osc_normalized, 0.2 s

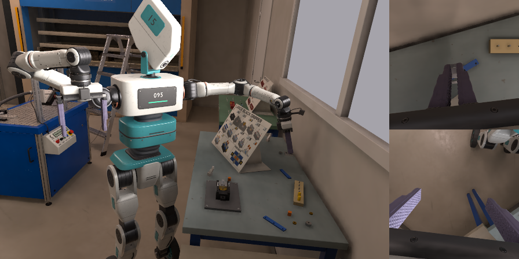R 284 -370 324, 0 0 -100, 0 100 0, 128. L 503 588 127, 25 17 -95, 67 -74 4, 11. Base. Camera 1261 -598 678, -76 56 -33, 58 82 6

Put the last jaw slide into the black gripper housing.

[0.000, 0.000, 0.000, 0.000, 0.000, 0.000, -1.00, 0.207, -0.292, -0.002, -0.011, -0.013, -0.280, 1.00, 0.000, 0.000, 0.000]
